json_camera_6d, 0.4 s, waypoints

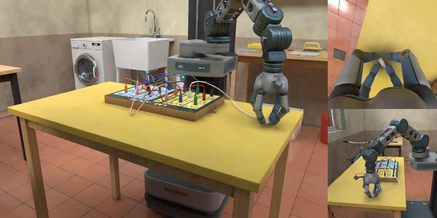R 351 30 955, 1 95 31, -58 -25 77, 32, tips 0 -25 158, 25 0 158, 0 25 157, -25 0 158. Base. Camera 349, -1 -95 -31
{"arm": {"position": [0.351, 0.030, 0.955], "rotation": [-0.812, 0.191, -0.552, -0.584, -0.246, 0.774], "gripper": 0.032, "thumb": [0.000, -0.025, 0.158], "index": [0.025, 0.000, 0.158], "middle": [0.000, 0.025, 0.157], "ring": [-0.025, 0.000, 0.158]}, "base": [0.000, 0.000, 0.000]}

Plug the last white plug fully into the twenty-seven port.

{"arm": {"position": [0.351, 0.036, 0.956], "rotation": [-0.803, 0.186, -0.566, -0.596, -0.245, 0.765], "gripper": 0.022, "thumb": [0.000, -0.020, 0.157], "index": [0.020, 0.000, 0.158], "middle": [0.000, 0.020, 0.157], "ring": [-0.020, 0.000, 0.158]}, "base": [0.000, 0.000, 0.000]}
